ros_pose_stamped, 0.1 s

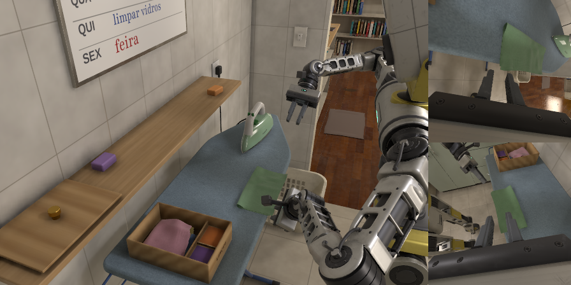R 349 -192 1102, 18 75 -64, 98 -14 12, 24. L 340 113 932, 44 -55 -71, -16 -83 54, 24. Base. Camera 236 941 1653, 30 -81 -50, -94 -33 -2
right_pose: {position: {x: 0.3493, y: -0.1923, z: 1.1021}, orientation: {x: -0.666, y: -0.612, z: -0.353, w: 0.238}}
right_gripper: {position: 0.0238}
left_pose: {position: {x: 0.3401, y: 0.1126, z: 0.9318}, orientation: {x: 0.925, y: -0.012, z: 0.241, w: 0.292}}
left_gripper: {position: 0.0238}
base: {forward: 0.0000, left: 0.0000, turn_left: 0.000}

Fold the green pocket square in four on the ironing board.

right_pose: {position: {x: 0.3494, y: -0.1909, z: 1.1107}, orientation: {x: -0.672, y: -0.594, z: -0.364, w: 0.251}}
left_pose: {position: {x: 0.3405, y: 0.1114, z: 0.9295}, orientation: {x: 0.918, y: 0.050, z: 0.221, w: 0.325}}
